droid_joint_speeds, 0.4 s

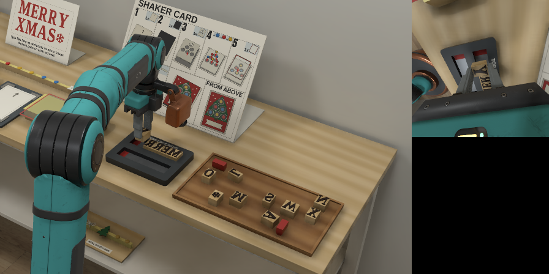R joints -26 17 89 1 78 109, 727 324 863, -8 -1 -100, 99 10 -8, 33. Camera -375 -634 1923, 66 46 -59, 59 -81 4

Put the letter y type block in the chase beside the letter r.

[0.00, 0.00, 0.00, 0.00, 0.00, 0.00, 0.78]
